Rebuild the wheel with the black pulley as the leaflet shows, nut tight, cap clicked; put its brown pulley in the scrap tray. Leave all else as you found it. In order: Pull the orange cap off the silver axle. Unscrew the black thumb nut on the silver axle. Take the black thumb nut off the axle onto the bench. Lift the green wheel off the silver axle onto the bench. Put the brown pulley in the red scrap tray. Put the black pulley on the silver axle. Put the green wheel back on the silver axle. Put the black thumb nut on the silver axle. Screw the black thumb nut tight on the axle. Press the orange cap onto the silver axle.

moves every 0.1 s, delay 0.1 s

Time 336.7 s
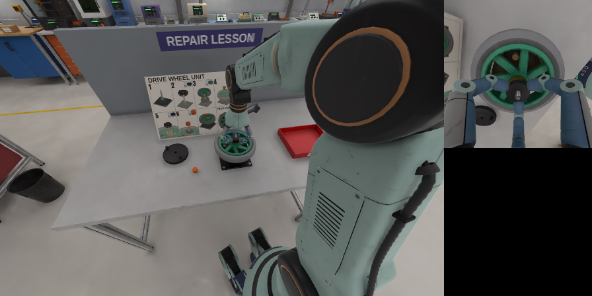C548 R511611362500600500503500400032t500476632i521512633m480513632e533515285

R500500501500527500500t500492501i507504499m493503499
R500500501500548500500t500494501i507504500m492503500
R500500500500556500500t500497501i504502501m494501501
R500500500500558500500m498500501
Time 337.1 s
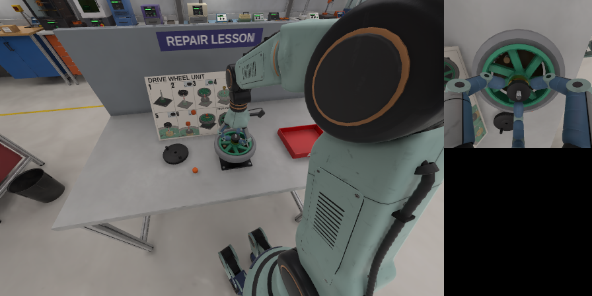C548 R511611362500600500454500411047t500468632i528516632m473516632e533515285

R500500500501558500500
R500500500500559500500i499500500
R500500500500557500500
R500500500500558499500
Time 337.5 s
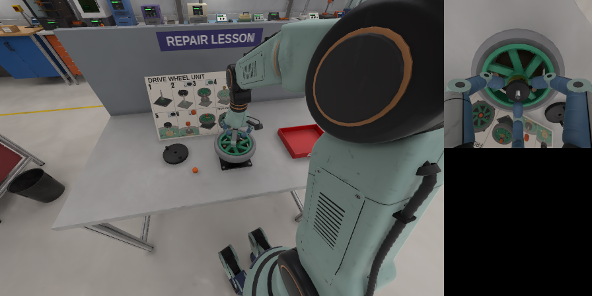C548 R511611362500600500402500479048t500468633i528516633m472516633e533515285

R500500500500558500500
R500500500500558500500
R500500500500558500500
R500500500500558500500
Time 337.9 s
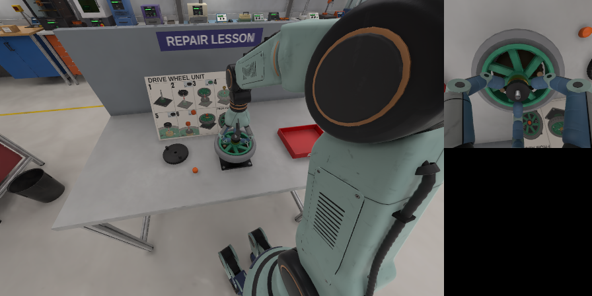C548 R511611362500600500422500563048t500468633i527516633m472516633e533515285

R500500500500558500500
R500500500500558500500
R500500500500558500500
R500500500500557499500
